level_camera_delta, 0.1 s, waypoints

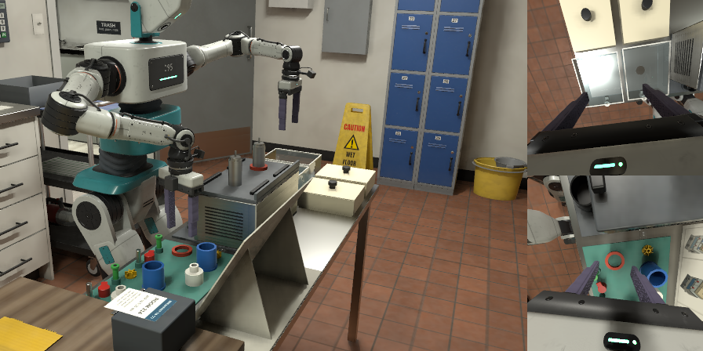R -209 610 1339, 0 100 0, 79 0 -62, 75. L 110 446 1963, 0 100 0, -39 0 -92, 128. Base. Camera 687, 1 32 95, 100 -3 0

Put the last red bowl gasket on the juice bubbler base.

R500552500500502500500 L500500500500500499500 B500500500
